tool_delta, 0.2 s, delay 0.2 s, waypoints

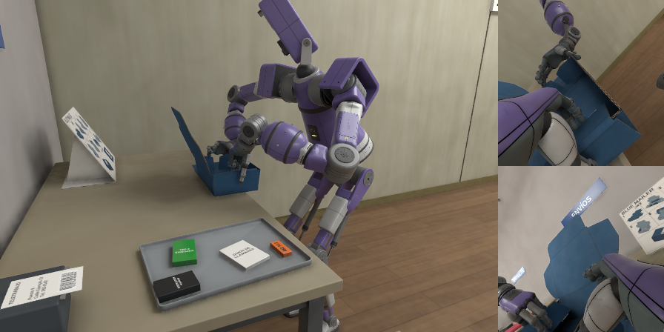R -97 344 1338, 28 17 -94, -88 -36 -32, 96, tips 15 -19 119, 21 112 122, 4 113 122, -13 114 118. L -43 374 1134, -19 98 -6, 32 0 -95, 56, tips 15 -10 124, 24 -83 125, 6 -79 125, -10 -40 66. Base. Camera 1230, 0 29 96, 100 1 0

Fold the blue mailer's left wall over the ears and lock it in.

R500499500501500502500t500500500i501503498m500500500r500500500 L501504504501500500485t501490499i499507500m500505499r500499498 B500500500
